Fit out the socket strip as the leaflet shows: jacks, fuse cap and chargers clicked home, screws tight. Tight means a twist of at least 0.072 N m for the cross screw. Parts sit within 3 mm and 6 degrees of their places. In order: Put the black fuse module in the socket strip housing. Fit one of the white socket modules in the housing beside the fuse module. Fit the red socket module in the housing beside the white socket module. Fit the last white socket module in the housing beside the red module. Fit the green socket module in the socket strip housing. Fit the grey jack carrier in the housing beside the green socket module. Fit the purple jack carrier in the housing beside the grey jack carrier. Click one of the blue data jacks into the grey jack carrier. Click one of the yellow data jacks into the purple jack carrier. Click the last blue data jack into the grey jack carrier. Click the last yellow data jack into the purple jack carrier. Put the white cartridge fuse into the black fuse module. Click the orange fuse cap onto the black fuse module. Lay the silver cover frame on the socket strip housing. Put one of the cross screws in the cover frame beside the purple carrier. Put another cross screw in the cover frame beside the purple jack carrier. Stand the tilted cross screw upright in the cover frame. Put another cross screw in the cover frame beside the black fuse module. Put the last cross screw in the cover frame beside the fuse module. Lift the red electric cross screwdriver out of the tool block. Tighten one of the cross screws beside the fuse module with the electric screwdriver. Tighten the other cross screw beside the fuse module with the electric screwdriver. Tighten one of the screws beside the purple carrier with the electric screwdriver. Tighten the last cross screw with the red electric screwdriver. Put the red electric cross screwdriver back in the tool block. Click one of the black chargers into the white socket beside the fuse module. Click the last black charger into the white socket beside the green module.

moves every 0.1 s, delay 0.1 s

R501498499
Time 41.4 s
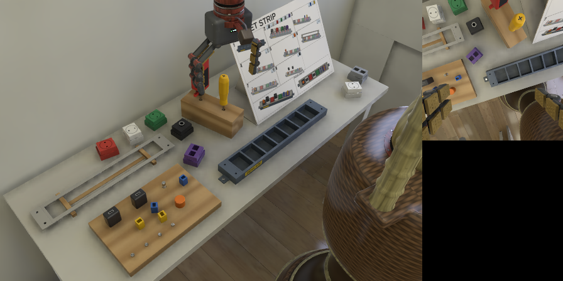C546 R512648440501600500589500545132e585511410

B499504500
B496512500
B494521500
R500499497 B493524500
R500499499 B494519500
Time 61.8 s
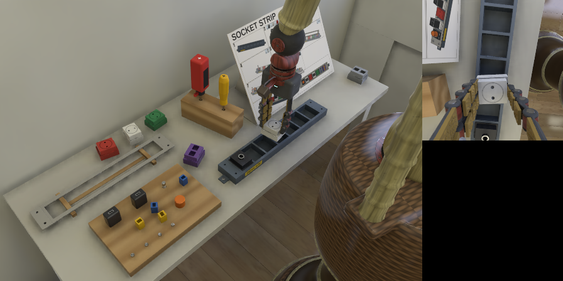C546 R544697452501600501576500435047e566529428

R473505476499508501500
R482506485499505501500
R491505493499503501500
hold
hold
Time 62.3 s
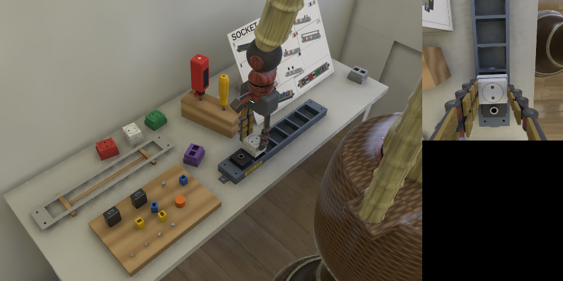C546 R533700443501600500569500428047e560532424

hold
hold
hold
R502499500
R503501500
R503503499500499501500
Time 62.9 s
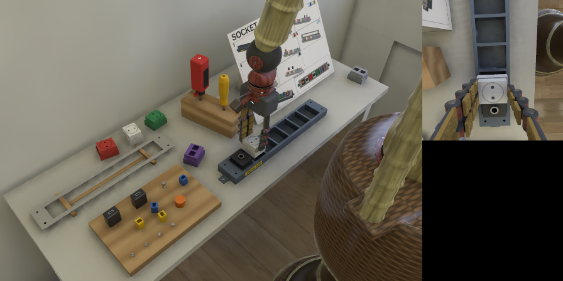C546 R533700443500600500569500427047e560532425

R502504499
R501504500
R501504500
R501504500
R501504500
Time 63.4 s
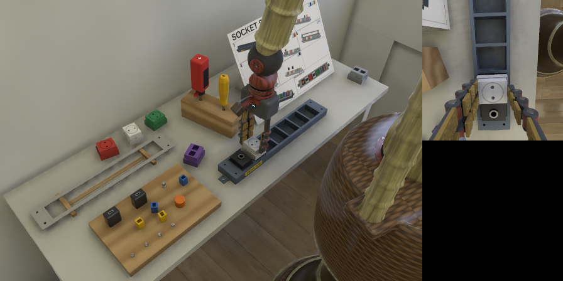C546 R533703443500600500569500428047e558534426

R501504499
R501504499
R501504499
R501505499
R501505499
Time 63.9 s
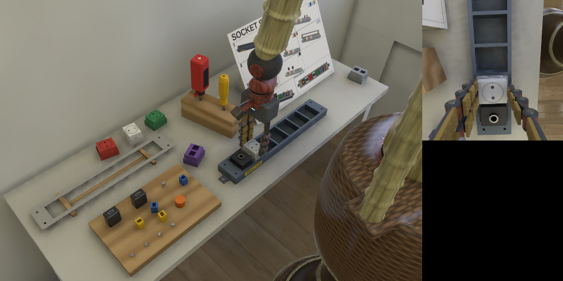C546 R533706443500600500569500428047e556537427

R501504499
R501503499
R501503499
R501504499
R501498500500500500500
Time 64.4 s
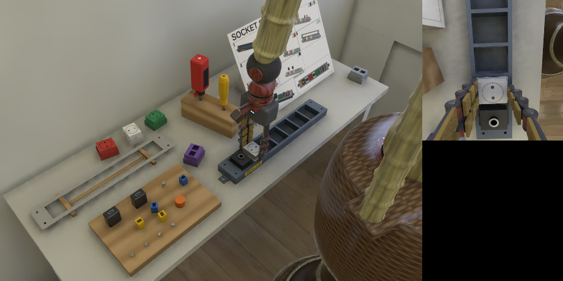C546 R533708443500600500569500428047e555538428

R501498499500500501500
hold
hold
hold
hold
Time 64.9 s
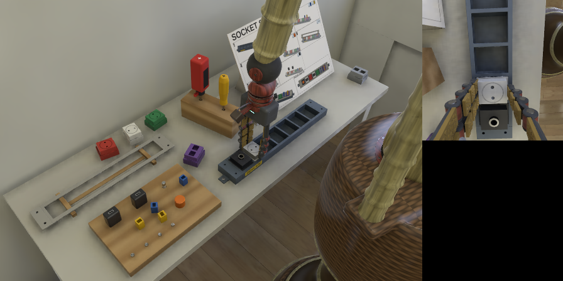C546 R533708443500600500569500428047e555538428

R501499499500500500519
hold
hold
hold
hold
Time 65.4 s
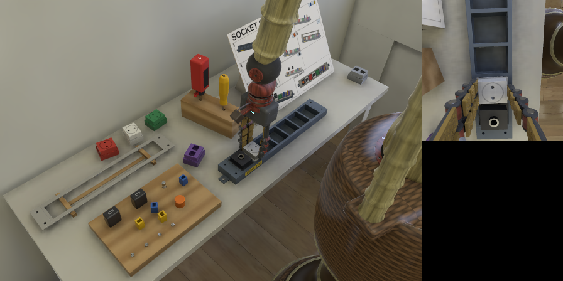C546 R533708443500600500569500428047e555538428

hold
R501498500
hold
hold
hold
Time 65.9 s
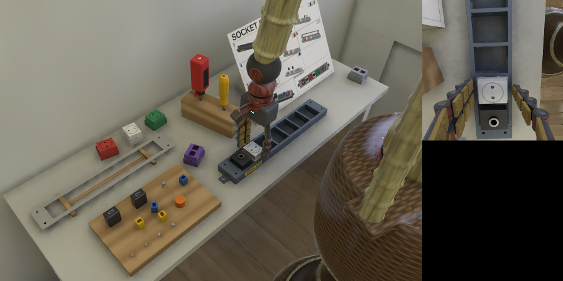C546 R533708443500600500569500428066e555538428

R501497500
R500489499
R498479499500499501500
R485476500500494500500
R469478501500488500500
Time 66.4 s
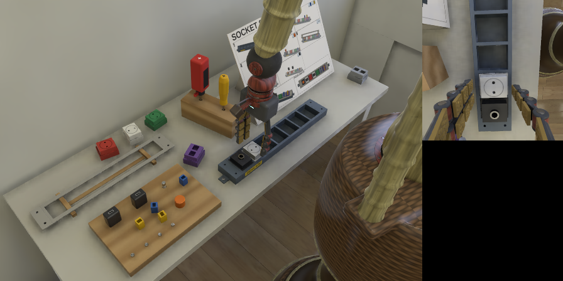C546 R532703443499600500570500429066e558535426

R455484502500484500500
R449490502500482500500
R447494502500481500500
R447495502500481500500
R448496502500481501500
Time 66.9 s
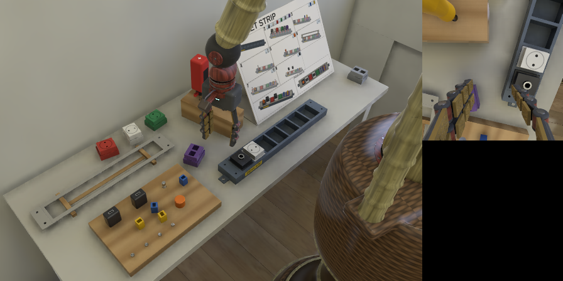C546 R506697444500600500589500454066e551535421

R448497502500481501500
R447498502500481501500
R447499502500482501500
R447498502500482501500
R448498502500481501500
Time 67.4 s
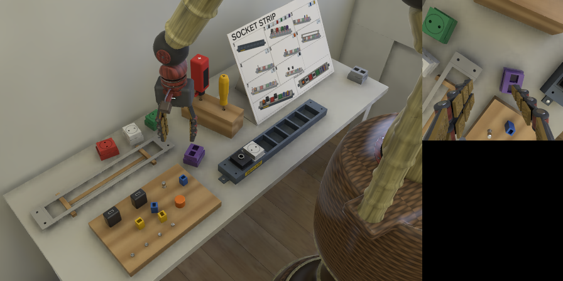C546 R474697445501600500600499491066e535546420

R448498502500481501500
R448498502500481501500
R447498502500481502500
R447500501500481502500
R449501502500482501500
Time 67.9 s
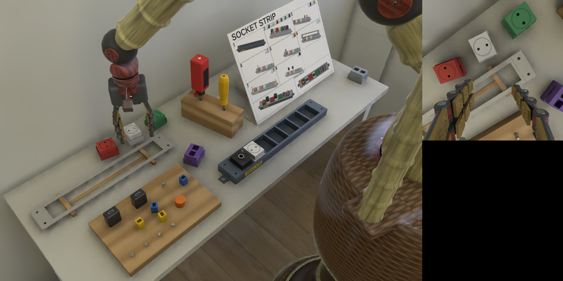C546 R447697446501600500597499524066e524558420

R452502502500483501500
R463505501501487502500
R476506501501491502500
R489503500500495501500
hold
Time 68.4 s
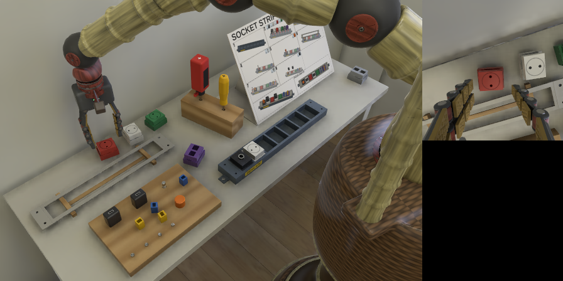C546 R427700447501600500588500547066e514576420

hold
hold
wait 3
R502498500
hold
hold
